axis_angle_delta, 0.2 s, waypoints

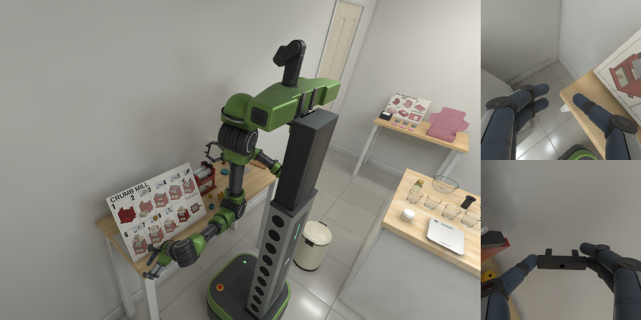R 507 -65 194, 93 36 0, 14 -37 92, 60, tips 0 -40 145, 12 34 146, -12 41 147. L 170 592 46, 41 50 -77, 78 -63 0, 32, tips 0 25 145, 12 -24 146, -12 -24 147. Base. Camera -421 886 981, 49 -69 -53, -76 -64 11

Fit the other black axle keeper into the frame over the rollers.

right position: -0.3 1.8 1.2; rotation: -0.72 -0.37 0.58 11.6; gripper: 4.6; thumb: 0.0 0.3 -0.1; index: 0.0 0.0 0.0; middle: 0.0 -0.6 0.0
left gripper: 3.2; thumb: 0.0 0.0 0.0; index: 0.0 0.0 0.0; middle: 0.0 0.0 0.0
base: 0.0 0.0 0.0
